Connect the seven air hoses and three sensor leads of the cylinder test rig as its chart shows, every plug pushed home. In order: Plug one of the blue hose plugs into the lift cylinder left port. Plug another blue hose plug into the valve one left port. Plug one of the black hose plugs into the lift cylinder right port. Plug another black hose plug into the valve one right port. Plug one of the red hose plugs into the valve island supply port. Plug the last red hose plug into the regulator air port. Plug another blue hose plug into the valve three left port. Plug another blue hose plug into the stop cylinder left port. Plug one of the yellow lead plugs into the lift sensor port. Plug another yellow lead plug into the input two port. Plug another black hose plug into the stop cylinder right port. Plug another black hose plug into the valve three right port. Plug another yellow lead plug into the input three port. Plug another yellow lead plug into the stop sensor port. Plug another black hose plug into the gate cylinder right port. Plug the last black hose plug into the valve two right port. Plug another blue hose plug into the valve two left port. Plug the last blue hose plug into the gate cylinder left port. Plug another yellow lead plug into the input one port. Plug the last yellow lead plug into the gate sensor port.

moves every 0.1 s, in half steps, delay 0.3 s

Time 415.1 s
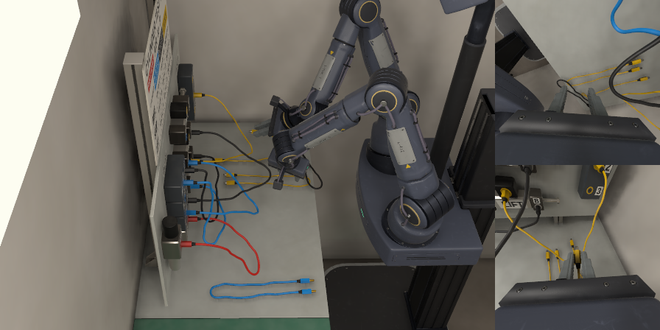C545 R506822613429563531518473595013e579725630 L533834573510590542409491540040e583726538

R492380504498506490500 L493518528513488497500
R492376504496504489500 L490514528511488496500
R493370505496504486500 L492516529511488496500
R497372507495504483500 L492516529511488499500
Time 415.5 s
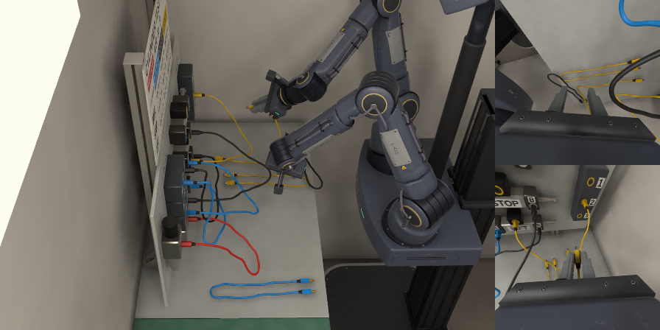C545 R504799614432564536521470593013e594721636 L531837579508586551405491531040e579729540

R501382508493502484500 L493516528511488499500
R504402508490498484500 L493514528511488499500
R505420507490494484500 L493512528511488499500
R505428504488490486500 L493510525511488499500
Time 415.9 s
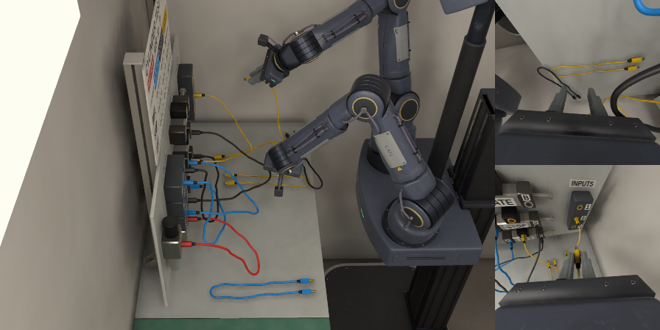C545 R503772615440572535521472594013e601720640 L528841585505581558403491521040e574732540

R506432502487488487500 L494506523510490498500
R507440503488488490500 L495502519510490498500
R506452502489490491500 L495502516508492499500
R504470501494492495500 L498502512507494501500
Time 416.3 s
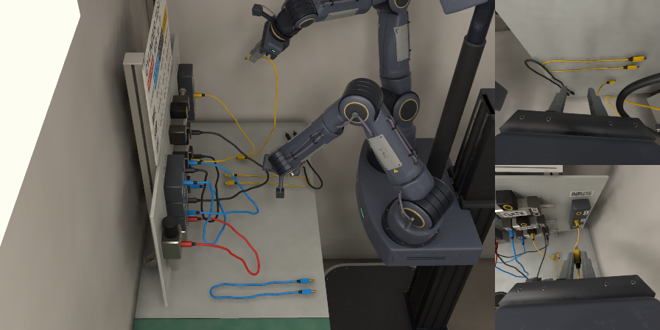C545 R503755616447581525513479597013e601720641 L526844591501576565401491512040e570735540

R503486500 L498500509504496501500
L501498506504496501500
L500498503
hold
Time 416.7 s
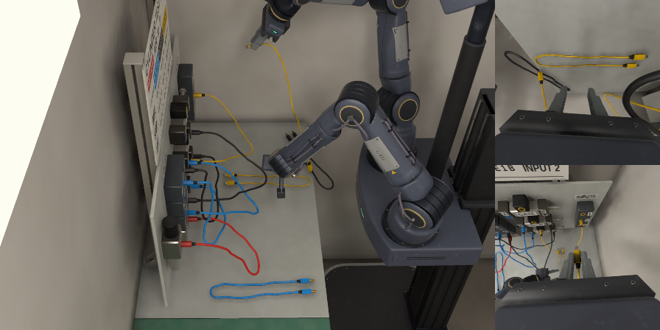C545 R504747617450585516505484599013e600721641 L525845595498573569401492507040e567737539

L500500500
hold
hold
hold
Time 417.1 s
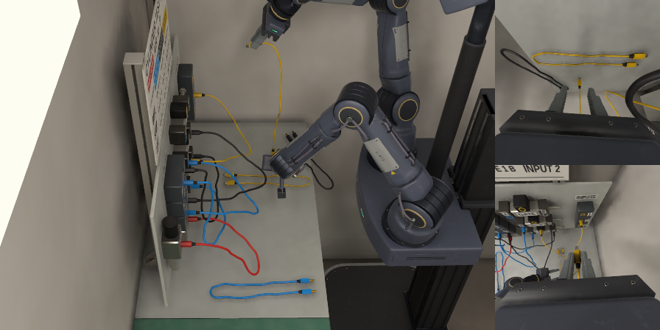C545 R504747617450585516505484599013e600721641 L525845595497572570401491505040e567737538

hold
hold
R504498495 L503498497
hold
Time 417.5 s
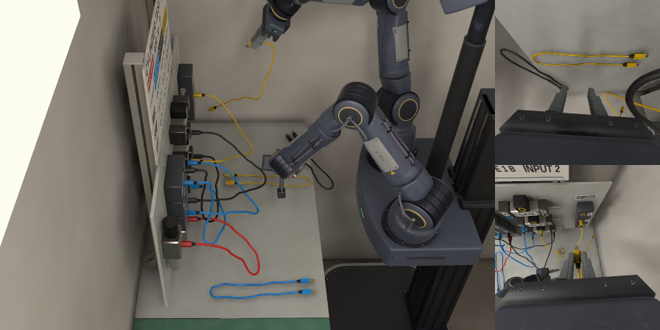C545 R504747617450585516505484599013e600721641 L525845596497572570401491505040e566737539

hold
hold
L503498500
hold
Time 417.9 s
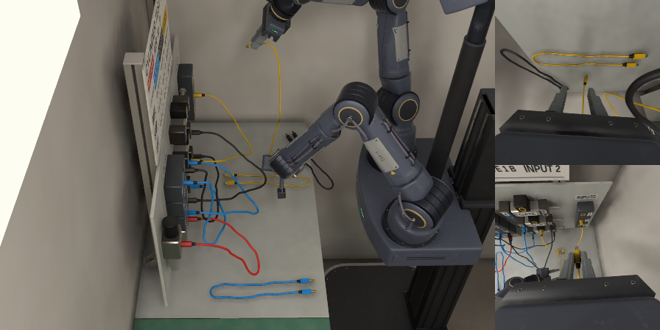C545 R504747617450585516505484599013e600721641 L525845595497572570401491505040e567737538

hold
hold
hold
hold
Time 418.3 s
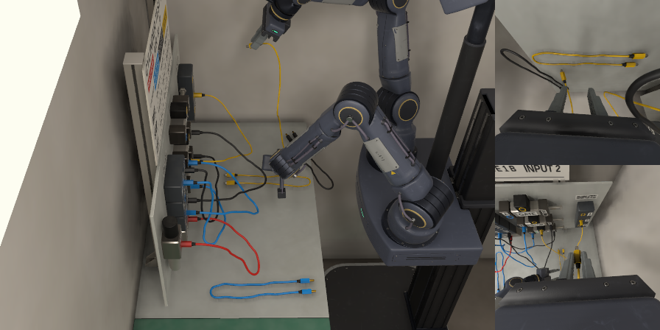C545 R504747617450585516505484599013e600721641 L525845595497572570401491505040e567737538

hold
hold
hold
hold
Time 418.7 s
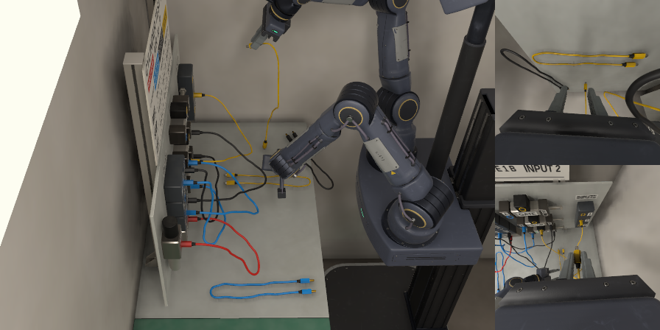C545 R504747617450585516505484599013e600721641 L525845595497572570401491505040e567737538

hold
hold
hold
hold
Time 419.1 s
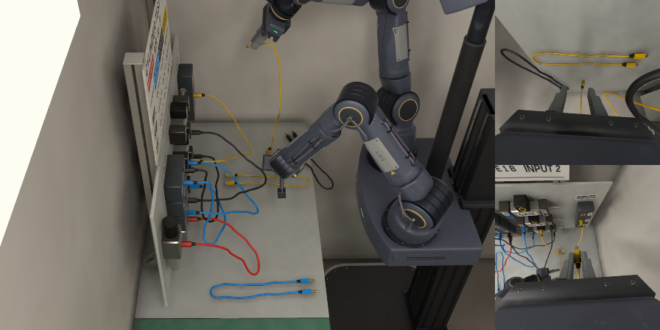C545 R504747617450585516505484599013e600721641 L525845595497572570401491505040e567737538

hold
hold
hold
hold
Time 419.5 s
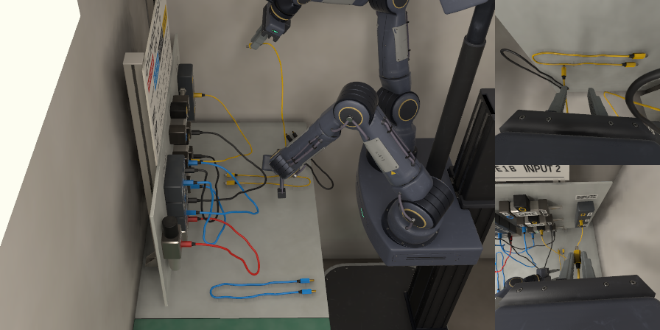C545 R504747617450585516505484599013e600721641 L525845595497572570401491505040e567737538

hold
hold
hold
hold
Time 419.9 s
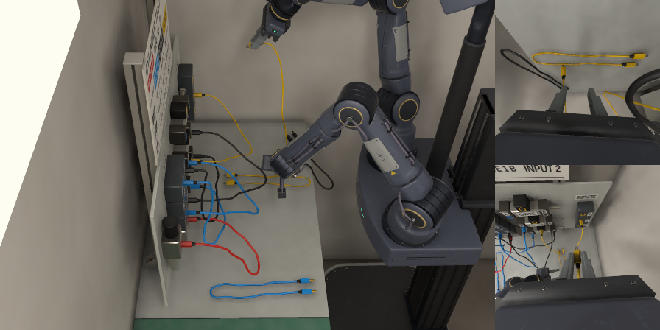C545 R504747617450585516505484599013e600721641 L525845595497572570401491505040e567737538

hold
hold
hold
hold
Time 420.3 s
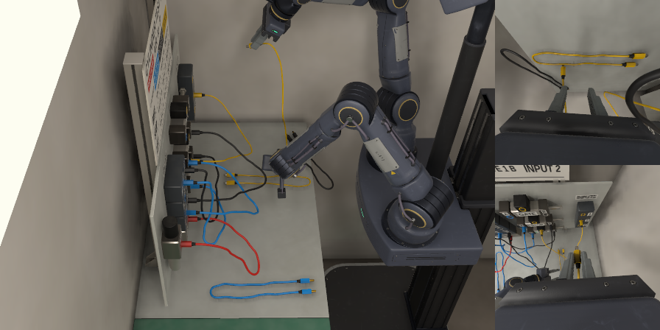C545 R504747617450585516505484599013e600721641 L525845595497572570401491505040e567737538

hold
hold
hold
hold
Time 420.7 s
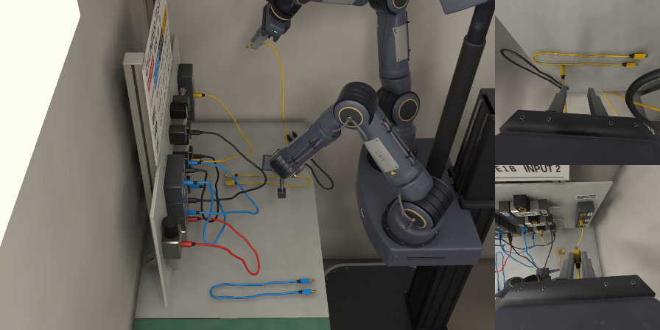C545 R504747617450585516505484599013e600721641 L525845595497572570401491505040e567737538

hold
hold
hold
hold
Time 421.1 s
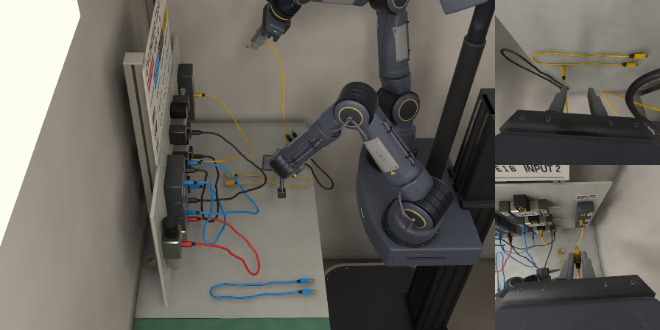C545 R504747617450585516505484599013e600721641 L525845595497572570401491505040e567737538

hold
hold
hold
hold
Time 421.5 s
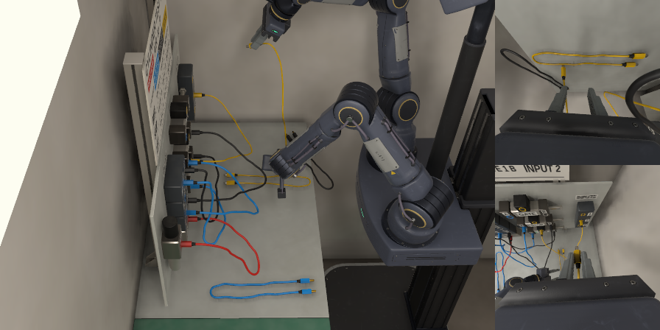C545 R504747617450585516505484599013e600721641 L525845595497572570401491505040e567737538

L503500500
L509508505497500497500
L517520511493498492500
L526536521487498487500
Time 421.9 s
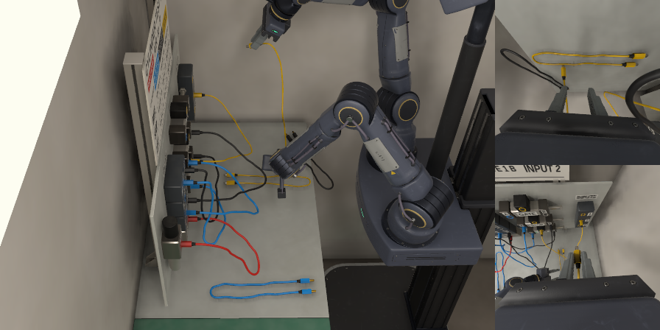C545 R504747617450585516505484599013e600721641 L525845595497572570401491505040e567737538

L536548529483498483500e505522563
L538554533483500483500
L532550534487500487500
L520546529491500492500
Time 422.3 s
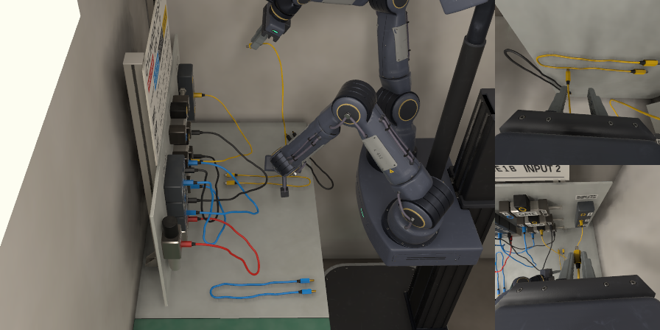C545 R504747617450585516505484599013e600721641 L529850599502576565400498505040e567739543

L511538527
L508526519
L504516511
L502508504
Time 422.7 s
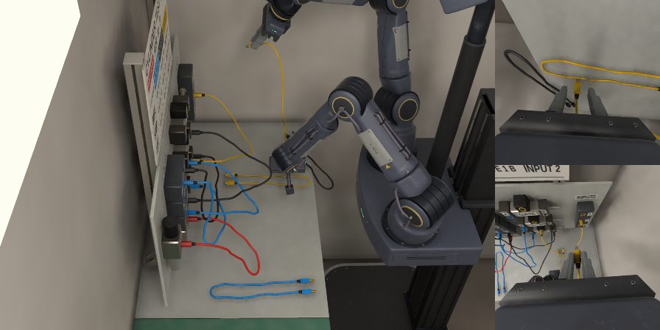C545 R504747617450585516505484599013e600721641 L534861606508581558400507504040e566745555

hold
hold
L501498498500500500460
hold
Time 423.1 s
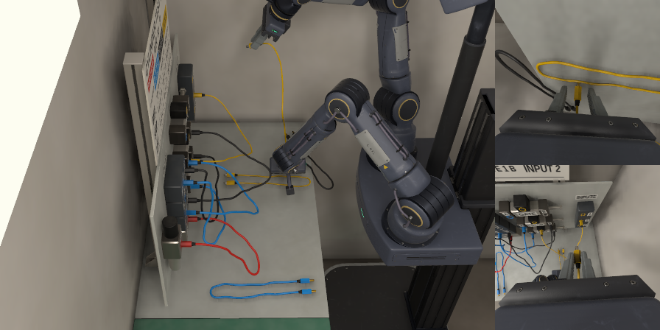C545 R504747617450585516505484599013e600721641 L535864608508581558400507504040e565748557

hold
hold
hold
hold
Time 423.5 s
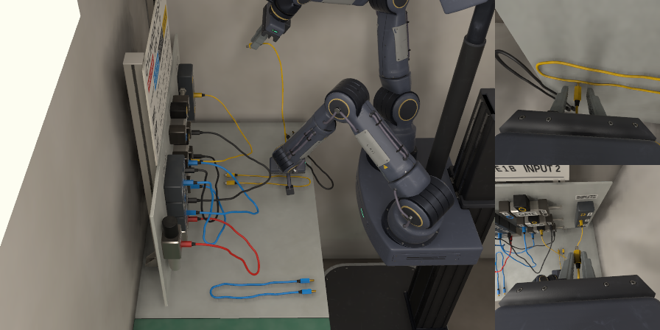C545 R504747617450585516505484599013e600721641 L534864608508581558400507504028e565748557

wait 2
R504528501500502497500 L498480490496506505500
R506562502499502494500 L493458484491514508500
R507596508499504492500 L486428476484524513500
R507622513498504490500 L478404470482532519500e568452508
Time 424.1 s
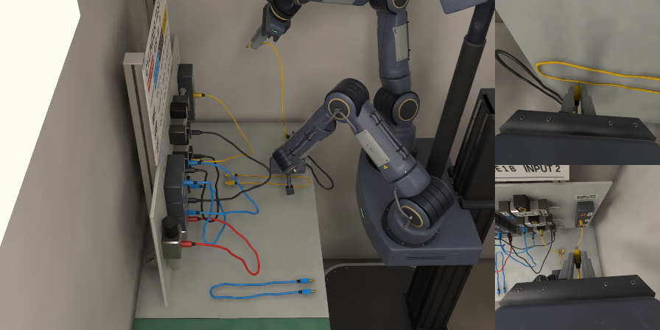C545 R504747617450585516505484599013e600721641 L535864608508581558400507504012e565748557

R505632519498504490500 L472388465480536525500
R503628528496504492500 L470380463481538531500
R500610536495504496500 L469380459480540535500
R498592544496502499500 L468386456480540535500
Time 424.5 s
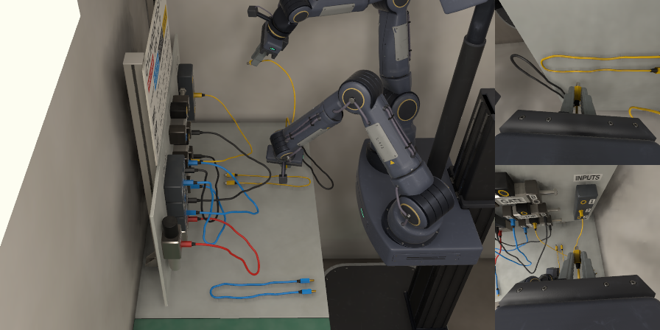C545 R505766619455588517507485599013e602721642 L531851604509587549402499520012e575740558

R494568552496502502500 L470402455480538535500
R492554558495502503500 L471416453481536536500
R486544556494502508500 L472426452481534536500
R478540549494502511500 L472432452481532536500
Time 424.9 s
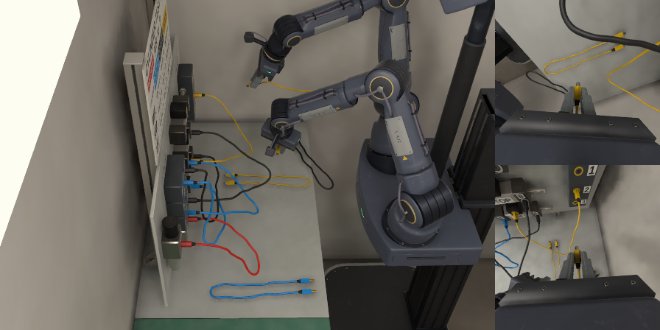C545 R504790627459590515509487599013e601721644 L525827596499594535414482547012e588730554

R468542536494500513500 L468440456483530537500e538482479
R462546526493498518500 L462448461486528537500e531486481
R457546515491496521500 L447464470487526538500e512494492
R453544508490496522500 L431478480486524540500e493502502
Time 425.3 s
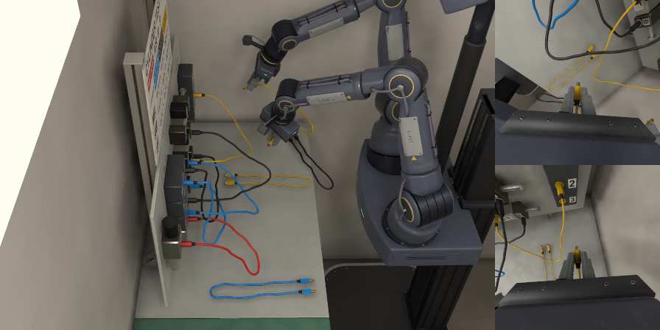C545 R501800638455589512511492599013e600722645 L518811586482595524435470570012e597724548

R448544501488496521500 L416492489486522543500
R444542496485496522500 L410498497489520542500
R442534486485494522500 L408500500493520543500
R442528479487494520500 L408500500498518544500
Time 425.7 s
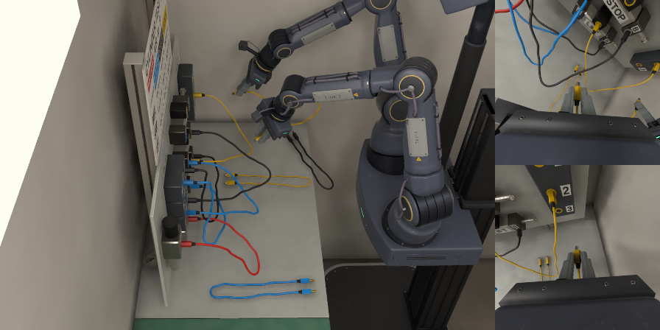C545 R492811643444582505509500600013e593724646 L507803580460589520460463584012e600723545

R443520469489494517500 L410498497501516540500
R444514465490494515500 L411496493504512534500
R451510466491494511500 L418494490504508524500
R462506474492496507500 L433496490502504514500
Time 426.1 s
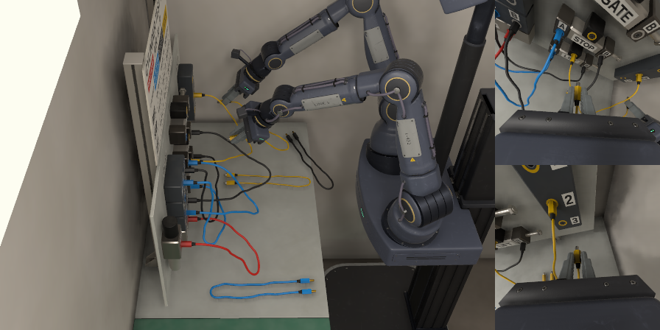C545 R479819641433574495505511599013e583729649 L487803580438575522484460590012e592725546

R476502486493498505500 L454496494499502507500
R487500494 L474498497499502504500
L491498498
R500498497 L498498496
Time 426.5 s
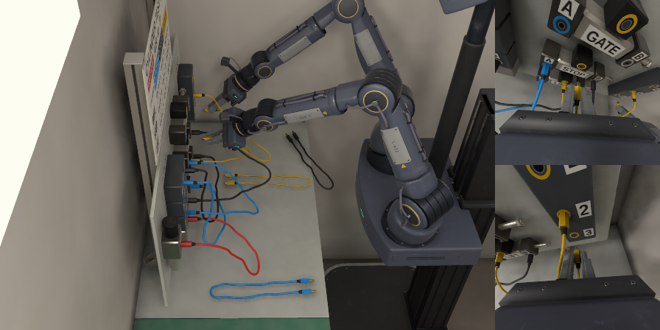C545 R468822635427568488500518598013e574735652 L470803579427563527498457590012e579729541

hold
hold
hold
hold
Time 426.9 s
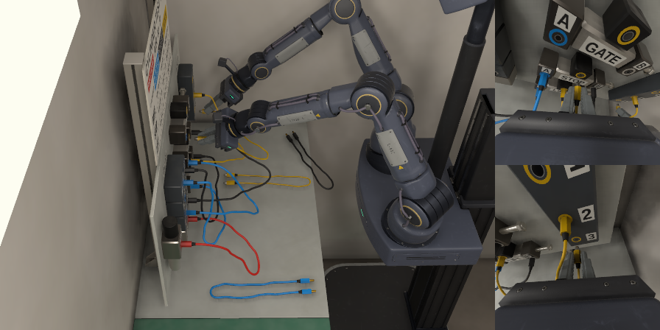C545 R466822634427566487499519598013e572737653 L466802579426561528499458591012e577731541

hold
hold
hold
hold
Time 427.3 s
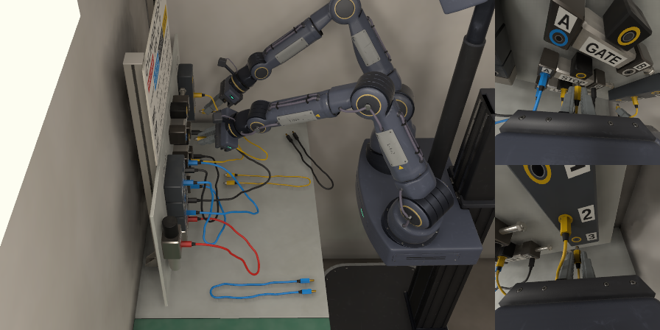C545 R466822634427567487499519598013e572737653 L466802579426561528499458591012e576731541

hold
hold
hold
R501496498 L501496498498500499500
